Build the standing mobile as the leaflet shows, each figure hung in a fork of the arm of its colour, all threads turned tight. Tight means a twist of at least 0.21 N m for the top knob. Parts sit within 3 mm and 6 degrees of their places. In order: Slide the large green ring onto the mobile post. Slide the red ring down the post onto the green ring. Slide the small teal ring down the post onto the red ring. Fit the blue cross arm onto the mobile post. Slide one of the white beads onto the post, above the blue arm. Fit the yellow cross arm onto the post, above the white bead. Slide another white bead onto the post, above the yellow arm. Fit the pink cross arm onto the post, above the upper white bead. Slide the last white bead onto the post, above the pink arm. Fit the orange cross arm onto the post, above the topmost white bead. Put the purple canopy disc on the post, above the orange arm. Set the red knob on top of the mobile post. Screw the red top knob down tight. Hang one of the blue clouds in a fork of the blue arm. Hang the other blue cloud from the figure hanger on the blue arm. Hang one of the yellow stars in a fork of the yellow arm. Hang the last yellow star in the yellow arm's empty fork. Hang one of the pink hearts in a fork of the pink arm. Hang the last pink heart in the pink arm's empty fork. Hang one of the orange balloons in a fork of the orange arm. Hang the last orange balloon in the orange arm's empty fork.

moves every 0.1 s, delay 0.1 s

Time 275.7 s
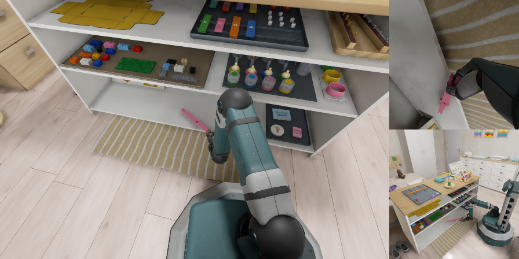C555 R523716392472501596512599503003t515535624i521552625m503553625e531599339 E505555

R500491500
R500483500
R500476500
R500472500
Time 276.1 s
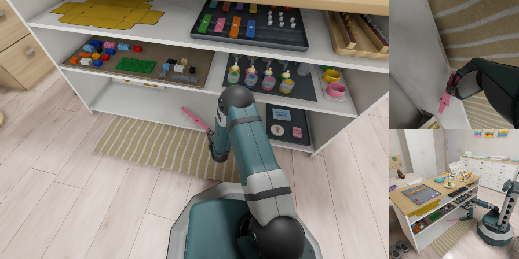C555 R523712392472501596512599503003t515535624i521552625m503553625e531595338 E505555

R500470500
R500471500
R500475500
R499481500
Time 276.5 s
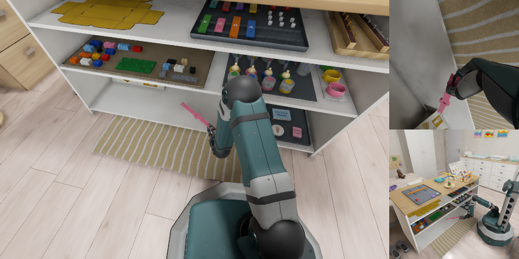C555 R524700392472501596513599503003t515535624i521552625m503553625e532584334 E505555

R499490500t503521492m501494497
hold
hold
R500500500
